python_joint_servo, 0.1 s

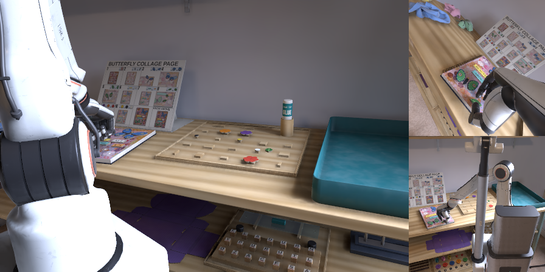R joints -61 -1 136 -57 16 62, 314 416 20, 1 0 -100, 73 68 1, 4, tips 25 48 155, 25 86 157, 9 62 105, -14 57 93, -30 56 84. Torso joints 401. Base. Camera -88 -465 353, 69 66 -31, 68 -73 -4
arm.servo_j([-1.068, -0.009, 2.374, -0.991, 0.282, 1.087])
arm.gripper.move(0.004)
arm.move_thumb(0.025, 0.048, 0.155)
arm.move_index(0.025, 0.086, 0.157)
arm.move_middle(0.009, 0.062, 0.105)
arm.move_ring(-0.014, 0.057, 0.093)
arm.move_little(-0.030, 0.056, 0.084)
torso.move(0.401)
base.move(0.000, 0.000, 0.000)

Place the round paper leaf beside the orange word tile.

arm.servo_j([-1.042, -0.054, 2.376, -0.937, 0.338, 1.035])
arm.gripper.move(0.010)
arm.move_thumb(0.025, 0.043, 0.155)
arm.move_index(0.025, 0.090, 0.157)
arm.move_ring(-0.014, 0.057, 0.094)
arm.move_little(-0.030, 0.056, 0.085)
